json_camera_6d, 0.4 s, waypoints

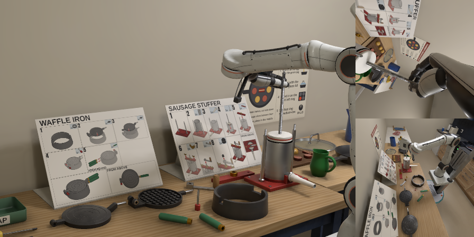R 380 -130 1887, 92 23 32, -27 -24 93, 7, tips 22 51 177, 34 79 179, 8 78 178, -14 61 79, -31 59 72. Base. Camera 691, 4 -97 -24
{"arm": {"position": [0.380, -0.130, 1.887], "rotation": [-0.292, 0.944, 0.154, -0.269, -0.236, 0.934], "gripper": 0.007, "thumb": [0.022, 0.051, 0.177], "index": [0.034, 0.079, 0.179], "middle": [0.008, 0.078, 0.178], "ring": [-0.014, 0.061, 0.079], "little": [-0.031, 0.059, 0.072]}, "base": [0.000, 0.000, 0.000]}

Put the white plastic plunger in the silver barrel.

{"arm": {"position": [0.380, -0.047, 1.908], "rotation": [-0.290, 0.945, 0.154, -0.270, -0.235, 0.934], "gripper": 0.000, "thumb": [0.024, 0.070, 0.171], "index": [0.031, 0.067, 0.174], "middle": [0.008, 0.071, 0.174], "ring": [-0.015, 0.061, 0.079], "little": [-0.030, 0.059, 0.072]}, "base": [0.000, 0.000, 0.000]}
